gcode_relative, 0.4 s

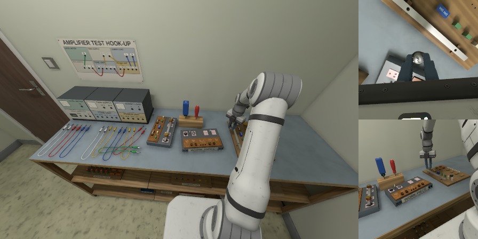R 612 -160 106, 0 -1 -100, -73 -69 1, 19. Base. Camera 6 157 717, 73 6 -68, 9 -100 0

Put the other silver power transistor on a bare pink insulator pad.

G91 G1 X-5.8 Y95.9 Z0.8 A-0.1 B0.0 C-24.4 S9.7
